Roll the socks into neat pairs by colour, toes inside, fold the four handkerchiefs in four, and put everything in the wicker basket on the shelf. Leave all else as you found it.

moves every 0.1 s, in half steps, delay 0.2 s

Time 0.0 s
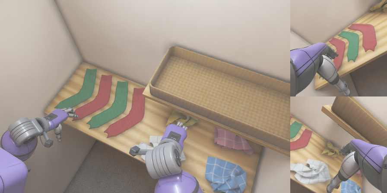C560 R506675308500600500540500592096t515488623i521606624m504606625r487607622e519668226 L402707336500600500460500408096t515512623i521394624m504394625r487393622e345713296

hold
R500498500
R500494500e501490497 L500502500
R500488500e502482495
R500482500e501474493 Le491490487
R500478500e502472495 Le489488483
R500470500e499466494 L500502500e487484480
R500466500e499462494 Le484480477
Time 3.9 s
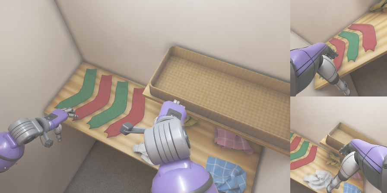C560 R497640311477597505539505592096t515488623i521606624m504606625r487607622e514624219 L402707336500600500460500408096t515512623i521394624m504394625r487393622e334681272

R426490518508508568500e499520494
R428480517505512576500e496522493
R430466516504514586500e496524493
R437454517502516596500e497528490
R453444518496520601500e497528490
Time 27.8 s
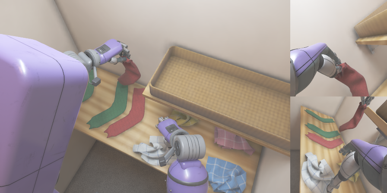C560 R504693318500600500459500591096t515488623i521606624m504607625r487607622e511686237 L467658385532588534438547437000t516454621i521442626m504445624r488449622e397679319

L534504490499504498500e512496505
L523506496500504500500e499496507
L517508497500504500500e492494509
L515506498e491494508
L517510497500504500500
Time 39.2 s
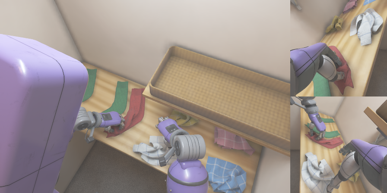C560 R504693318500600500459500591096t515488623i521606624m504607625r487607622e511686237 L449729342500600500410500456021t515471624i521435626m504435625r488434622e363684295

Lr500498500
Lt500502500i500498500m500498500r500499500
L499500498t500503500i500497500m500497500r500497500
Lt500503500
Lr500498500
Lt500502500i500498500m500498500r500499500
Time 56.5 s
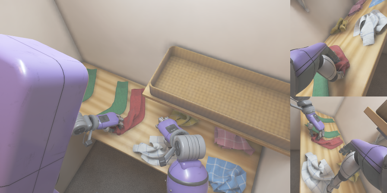C560 R504693318500600500459500591096t515488623i521606624m504607625r487607622e511686237 L449730342509599505413510451019t515469624i521435625m504435625r487435622e360684290

L497504499t500497500i500504500m500505500
Li500501500m500501500r500503500
L500504500t501489497i500506499m500503499r500504500
Lt502480493i500510497m500505498
Lt503471487i499516493m500509496
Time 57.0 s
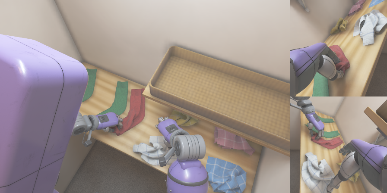C560 R504693318500600500459500591096t515488623i521606624m504607625r487607622e511686237 L449730342509599505413510451012t515467624i521439625m504439625r487441622e360684290

Lt505464478i499522489m501512494r500502500
Lt505466479m501510495
hold
Li501523490m500510496
Lt506466479i501524489r500501500
L497498495499500503500m500511496
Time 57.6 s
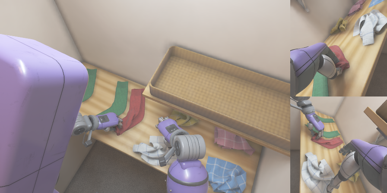C560 R504693318500600500459500591096t515488623i521606624m504607625r487607622e511686237 L449730342509599505413510451000t515457621i518441624m504444623r487445622e360684290

L493494488498500504500i501525489r500502500
L492490482497500506500t506466479m501511495
L494488481497500506500i499526488
L494488481497500506500t505465479m502511495r500501500
L494490481495500507500
L494490481495500507500r500501500
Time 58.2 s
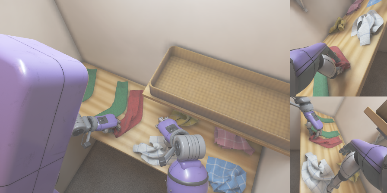C560 R504693318500600500459500591096t515488623i521606624m504607625r487607622e511686237 L447728339505600503413506451000t516456621i522441625m503446624r487447622e359684289

L495488482495500507500t504465478i497527487m501512494r500501500
L501488490494500510500
L511488503491500517500r500501500
L519486510488500520500
L520484512487500521500i498528487
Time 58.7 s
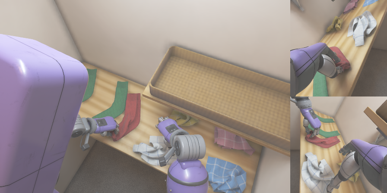C560 R504693318500600500459500591096t515488623i521606624m504607625r487607622e511686237 L446725335497600498413497451000t517456622i522441625m505445624r487448622e362685291

L520486512487500521500
L520486512487500521500
L521492513488500523500t505464477
L523500512486500524500
L526506513487500526500
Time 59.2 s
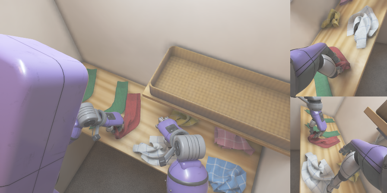C560 R504693318500600500459500591096t515488623i521606624m504607625r487607622e511686237 L450722337479597487416475452000t517456622i521441626m505446624r487449622e376686302

L524506514486500524500
L524506514488500523500
L523506512486500524500
L519510510488500523500
L517514509490500519500e544482528
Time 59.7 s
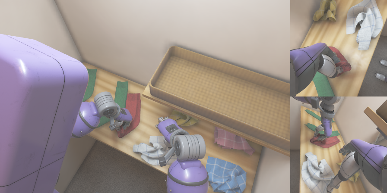C560 R504693318500600500459500591096t515488623i521606624m504607625r487607622e511686237 L455723340459588476423452457000t517456622i521441626m505446624r487449622e393684312

L514518508491500517500e535482526
L514518508491500517500e534480527
L513518507491500517500e536480523
L513518507491500517500e536478523
L507512505494500510500
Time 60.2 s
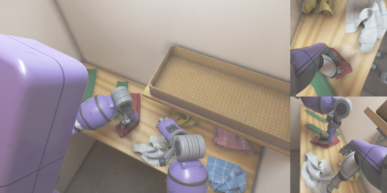C560 R504693318500600500459500591096t515488623i521606624m504607625r487607622e511686237 L458726342446578469432437462000t517456622i521441626m505446624r487449622e402680317

L502506503498500504500r500501500
hold
L500502500
hold
Lt503469483i499523490m500509496r500499500
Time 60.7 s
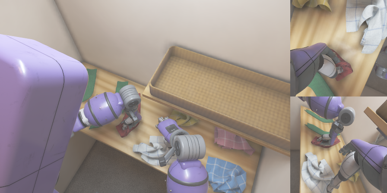C560 R504693318500600500459500591096t515488623i521606624m504607625r487607622e511686237 L460728343440572466437431465000t517457622i521441625m505446624r487450622e407677321

L497500499t500487495i499513496m500503499r500495500e494496506
L497498499t499505501i501502499m499496500r500492500e490494510
L496498500t499507502i502502500m500496501r500494500e489494513
L496500498t498512502i501497500m500491501r500492500e490496510
L496498498t498507501i501499500m500494501r500496500e492494509
L496496498t499509500i500494500m500488501r500491500
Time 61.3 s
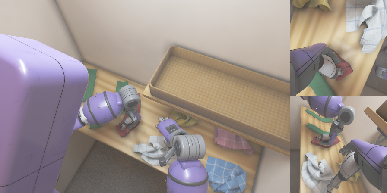C560 R504693318500600500459500591096t515488623i521606624m504607625r487607622e511687237 L459727342440572466437431465006t516464624i521442626m504444625r487443622e405676323

Lt500500499i500499500m499492502r500496500
L504498502t500502500i500496500m499489501r500493500
L510496506501500497500e503492510
L516494507502500496500m500490501r500495500e504490511
L517496509502500495500
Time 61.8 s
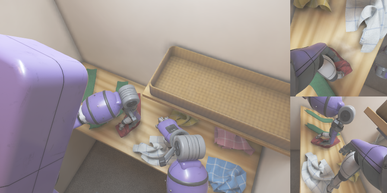C560 R504693318500600500459500591096t515488623i521606624m504607625r487607622e511686237 L460726343440572466437431464019t515470624i521437625m504436624r487434622e405675324

L517494509502500495500r500499500
L517494509502500495500i500499500e505490509
L517494509502500496500m500498502r500502500e503488514
L514494508504500495500t500502500i500497500m500498501r500501500e501488513
L510488506507500489500t500504500i500496500r500499500e483496507
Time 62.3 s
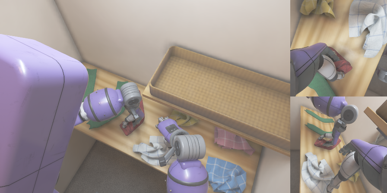C560 R504693318500600500459500591096t515488623i521606624m504607625r487607622e511686237 L464725345443575467434434463023t515471625i521436626m504430625r487432622e406673326

L504478502512500480500t500502500i500498500m500501500r501500500
L497474499513500474500t501506500i500495500m500498500r500495500
L497472499513500474500t501502500i500499500m500502499r500499500
L499472498513500474500t500507500i500494500m500497499r500494500
L499474498514500476500t500501500i499500500m500501499r500499500
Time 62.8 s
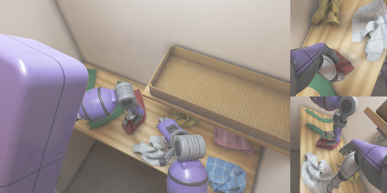C560 R504693318500600500459500591096t515488623i521606624m504607625r487607622e511686237 L466720346456587475425450457032t515476625i521430626m504428626r488430622e397673327

L491482496515500473500t500506500i500494500m500495500r500494500
L484490493516500472500t500501500i500499500m500499500r500499500
L480494488516500472500t500506500i500494500m500494500r500494500
L479494487516500471500t500501500i500500499m500500499r499500500
L477494488516500471500t500506500i500495500m500495500r500495500
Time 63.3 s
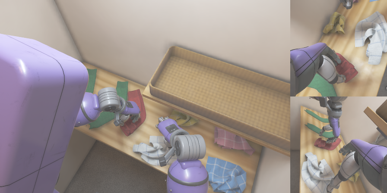C560 R504693318500600500459500591096t515488623i521606624m504607625r487607622e511686237 L464716345478597488416475452040t515481625i521426626m504425625r488425622e382676322

L478496489516500471500t500501500i500499500m500499500r500499500
L480496488516500472500t500506499i500494500m500494500r500494500
L480498488515500473500t500508500i500492500m500492500r500492500
L486498492510500481500
hold
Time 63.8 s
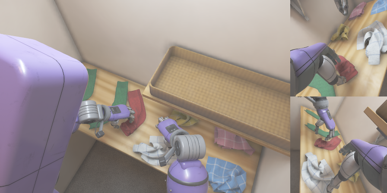C560 R504693318500600500459500591096t515488623i521606624m504607625r487607622e511686237 L460715343504600502413504451053t515487624i521419625m504419625r487418622e364677313

L500500500
hold
Lt500499500i500502500m500502500r500502500
L502510499502492499500t501495500i500503500
L505524497504482495500t501500500i500501500m500501500r500501500
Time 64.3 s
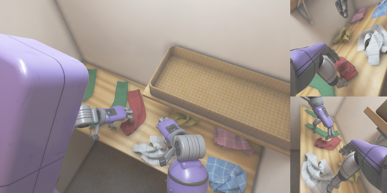C560 R504693318500600500459500591096t515488623i521606624m504607625r487607622e511686237 L459714342508600504413509451062t515492625i521415625m504414625r487414622e361676311

L507532496505478493500t500496500i500503500m500503500r500503500
L507532496505476493500t500491499i500506500m500503500r500505500
L507532496506476494500t500501500i500501500m500501500r500501500
L507534496504476495500t500498500i500502500m500503500r500503500
L503528498502484496500t501488498i500508499m500505499
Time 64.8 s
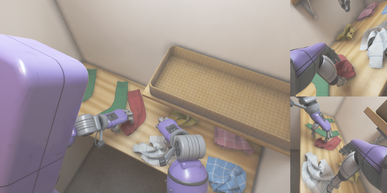C560 R504693318500600500459500591096t515488623i521606624m504607625r487607622e511686237 L461722342511599510424515436050t515485624i521421625m504418625r487419622e364683300

L502522499t500499500i500501500m500501500r500501500
L500516500502498499500t500501500m500501500r500501500
L500516500
L500516500i500499500
L500516500
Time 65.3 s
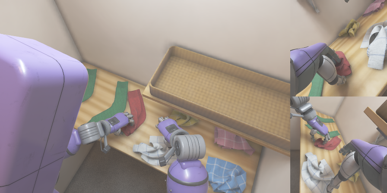C560 R504693318500600500459500591096t515488623i521606624m504607625r487607622e511686237 L461727341513598512430517431048t515484624i521422625m504421625r487420622e366685295

L500512500
Lt500498500i500502500m500501500r500502500
L500506500t500495500i500503500r500506500
L501508502t501485498i500508499m500504499
L504508502t502472494i499515498m500508499r500505500
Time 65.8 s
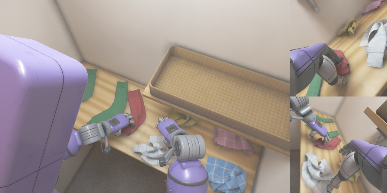C560 R504693318500600500459500591096t515488623i521606624m504607625r487607622e511686237 L461729341513598512430518431048t515485624i521422625m504422625r487421622e367686294

L505506504t503464488i499520495m500511497r500503500
L505502504t503472490i499517496m500512498r500505500
L502500503t498515505i501494502m500499502r500502500
L502502503t498519508i501493503r500503500
Lt498514506i500497502m500497502r500506500
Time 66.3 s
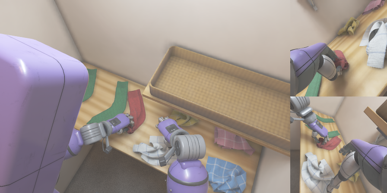C560 R504693318500600500459500591096t515488623i521606624m504607625r487607622e511686237 L462730342513598512430517431005t517455618i520438623m504434623r487430622e368686294

L504502502t500497500i500504500m500502500r500507500
Lt500493499i500506499m500504499
L502504503t501486496i500509498m500505499r500503500
L502502503t502484494i500510497m500506498r500502500
L504502502t503476489i499515495m500509498r500502500
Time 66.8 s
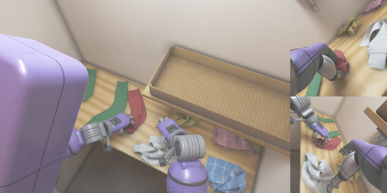C560 R504693318500600500459500591096t515488623i521606624m504607625r487607622e511686237 L463730343513598512430518431014t515464623i521437625m504432625r488436622e368686295

Lt503478489i499516494m500508498r500502500
L503502501t504471483i499521491m501510497r500502500
L502502503i499523490r500503500
L502504503t505472483i498524490m501508497
L504504502t504473483m500509497r500503500
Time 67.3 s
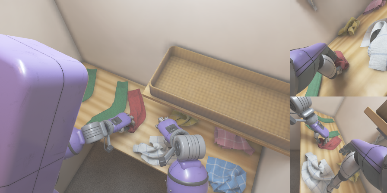C560 R504693318500600500459500591096t515488623i521606624m504607625r487607622e511686237 L463730344513598512430518431000t516453619i524439625m505440623r488440622e369686295

L504504502t504472483i495525489
L504504502m500509497r500502500
Lt504471482i494525488m500509496r500502500
Li494526488r500502500
Lm500510496
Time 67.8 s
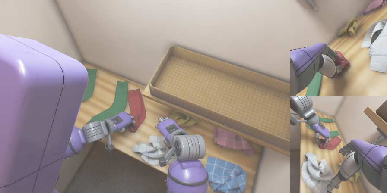C560 R504693318500600500459500591096t515488623i521606624m504607625r487607622e511686237 L464730344513598512430518431000t517452620i525439625m504442623r488443622e370686296

Li496528488
hold
Lt505471481i497528487r500501500
Lt506470481i498529487
hold
Lr500501500
Lm502511495
L495500498499498503500t506469480i498530486r500501500
L492492493499496503500
L489488488501494502500
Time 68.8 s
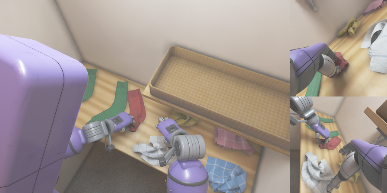C560 R504693318500600500459500591096t515488623i521606624m504607625r487607622e511686237 L464730344513598512430518431000t515452620i521439626m504442624r487446622e370686296

L491484484500494500500r500501500
L491486484498494501500
L491488484497494502500
L488490484496492505500
L488492484494492506500
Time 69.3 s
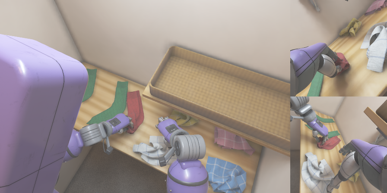C560 R504693318500600500459500591096t515488623i521606624m504607625r487607622e511686237 L462727341511599512433517428000t516451620i523439626m505442624r487447622e369687293

L489492485496492505500
L489492485494492506500e501502497
L496490493489490509500
L504488507482490513500
L510486513477488516500
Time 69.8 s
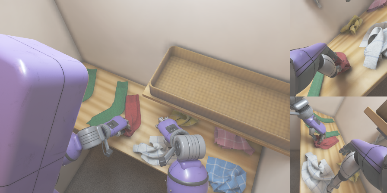C560 R504693318500600500459500591096t515488623i521606624m504607625r487607622e511687237 L459724336505600507439508422000t516452620i523439626m505442624r487447622e370688291

L511486515476490518500
L510486513476490518500
L509484516476488518500
L511492519475488517500
L513500523474490515500
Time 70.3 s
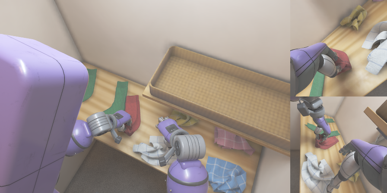C560 R504693318500600500459500591096t515488623i521606624m504607625r487607622e511687237 L460721339492599488446486417000t516452620i523439626m505442624r487447622e381689297

L514504524474490515500
L514504524474492515500e547480547
L515504526476492514500e539472556
L513506527476490514500e535468558
L511510524476490511500e530470549
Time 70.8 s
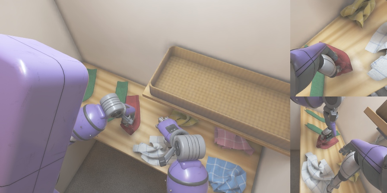C560 R504693318500600500459500591096t515488623i521606624m504607625r487607622e511687237 L463721344481592464457460419000t516452621i523439626m505442624r487447622e396686307

L509514520478492510500e526470545
L508518518478494510500e521470541
L506520519480494509500e523468540
L506520519479492507500e525468536
L507518517481494506500e528468533
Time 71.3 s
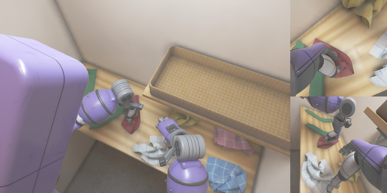C560 R504693318500600500459500591096t515488623i521606624m504607625r487607622e511687237 L466724349475579444469438428000t516452621i523440626m505442624r487447622e404677322

L504514511485496506500e522476522
L501506506
hold
hold
hold
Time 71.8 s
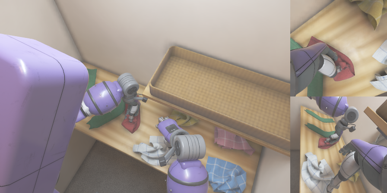C560 R504693318500600500459500591096t515488623i521606624m504607625r487607622e511686237 L467727351474572435473430433000t516452621i523440626m505442624r487447622e409672326

L500500500
L499498498t504475485i496525489m500510496r500499500e492496507
L498496497t501493497i497513495m500504499r500496500e490494510
L498496497t499510503i497503499m499500501r500494500e489494509
L500498496t499517503i497498499m500496500r500492500
L498498497t500516504i498501499m500498500r500497500
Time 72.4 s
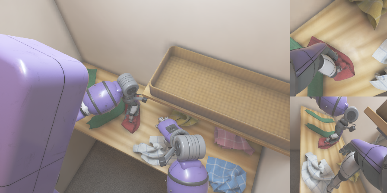C560 R504693318500600500459500591096t515488623i521606624m504607625r487607622e511686237 L466726351474572436473431433000t516453621i524440626m504442625r487445622e407671328

L498496497t500518502i499494500m500493500r500494500
L499496498t500506501i500497500m500497500r500497500
L502494503502500499500t500503500i500495500m500496500r500495500
L503494510503500498500
L506492515505500497500m500498500r500497500
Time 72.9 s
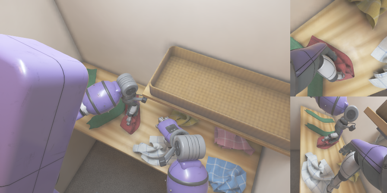C560 R504693318500600500459500591096t515488623i521606624m504607625r487607622e511686237 L466725350474572435473431433022t515473625i521437625m504437625r487437622e406671328

L506492515i500498500m500498500
L506492515504500500500
L505492513504500500500t500501500m500498500r500499500
L505492513505500497500i500499500
L505492513507500496500t500503500i500498500m500498500r500498500
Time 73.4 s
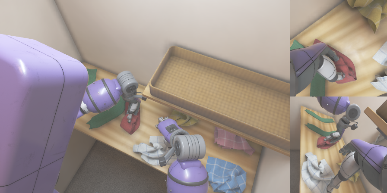C560 R504693318500600500459500591096t515488623i521606624m504607625r487607622e511686237 L467723353475574438472433431024t515473625i521434625m504434625r487433622e407670329

L502486508513498495500t500503500i500497500m500497500r500497500
L501480502521496493500m500498500
L499476498527496491500t500504500i500496500m500496500r500496499
L498474497529498490500t500502500i500498500m500498500r500498499
L500474496528498489500t500505500i500495500m500495500r500495500
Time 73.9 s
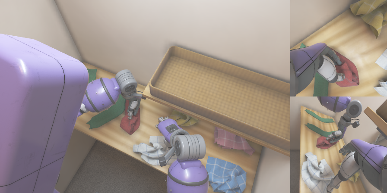C560 R504693318500600500459500591096t515488623i521606624m504607625r487607622e511686237 L468721356479581445471441424030t515476625i521431625m504431625r487430622e404670329

L498476497526496490500t500502500i500498500m500498500r500498500
L496486489527496491500t500506500i500494500m500494500r500494500
L494494481529496490500t500502500i500499500m500498500r500498500
L492498477531496489500t500507500i500494500m500494500r500494500
L492498477531494489500t500502500i500499500m500499500r500499500
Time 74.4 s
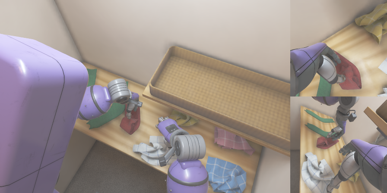C560 R504693318500600500459500591096t515488623i521606624m504607625r487607622e511686237 L468715355489595470469468410042t515481625i521425625m504424625r487424621e393675325

L492500477531494489500t500507500i500493500m500494500r500494500
L492500474531496489500t500502500i500498500m500499500r500498500e468512479
L491498475532496491500t500507500i500493500m500493500r500493500
L492498477530496492500
L497500486518496495500
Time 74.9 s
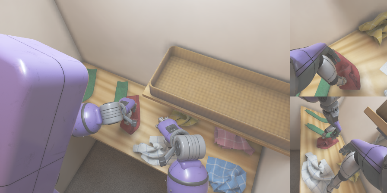C560 R504693318500600500459500591096t515488623i521606624m504607625r487607622e511686237 L466715350499600497472497404053t515487625i521419625m504419625r487419622e384679319

hold
hold
hold
L495506491511504496500t501497500i500502500m500503500r500502500
L490514483523508492500t501493500i500504500m500502500r500505500
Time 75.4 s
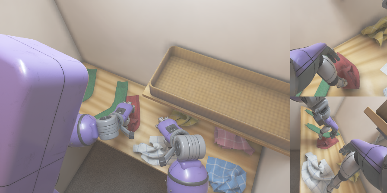C560 R504693318500600500459500591096t515488623i521606624m504607625r487607622e511686237 L466714348502600508474508404062t514492625i521415625m504414625r487414621e383680317

L486520476529510490500t500498500i500502500r500502500
L485518478531510489500t500496500i500505500m500505500r500505500
L487518477531510489500t500497500i500505500r500504500
L488520479529510490500i500505500m500505500r500505500
L491524484523508492500t500497500i500502500m500501500
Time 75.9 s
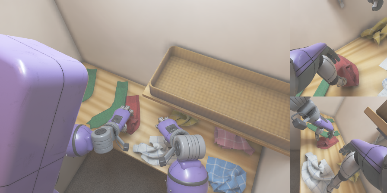C560 R504693318500600500459500591096t515488623i521606624m504607625r487607622e511686237 L464717345509596526469527409055t515488625i521418625m504417625r487418621e376681312

L496526489518504492500t501486498i500508499m500504499e486502487
L496528493515502494500t500499500i500501500m500501500
L497528495515504494500t500492499i500505500m500504500r500501500
L497528495515504494500t499505501i500497501m500501501
L496526493515504494500
